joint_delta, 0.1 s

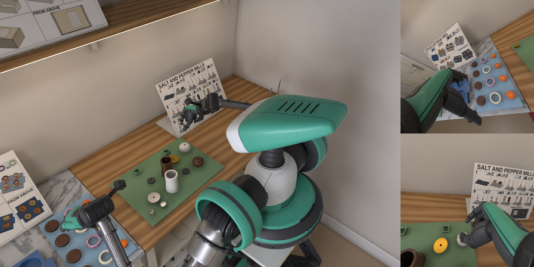R joints 68 47 -55 116 44 -83 90, 549 -114 178, 17 40 -90, 91 -41 0, 15, tips 15 25 124, 15 68 126, 7 43 74, -10 40 66, -22 39 59. L joints -4 55 56 126 64 -108 16, 342 480 239, 0 0 -100, -96 -26 0, 96, tips 15 12 123, 21 -106 124, 4 -106 125, -13 -107 122, -28 -104 102. Torso joints 264. Base. Camera -231 600 1037, 52 -55 -65, -73 -69 0

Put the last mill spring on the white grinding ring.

R496460482518504517470501t500500500i500500500m500500499r500500500l500500499 L501501501499501499500500 B500500500
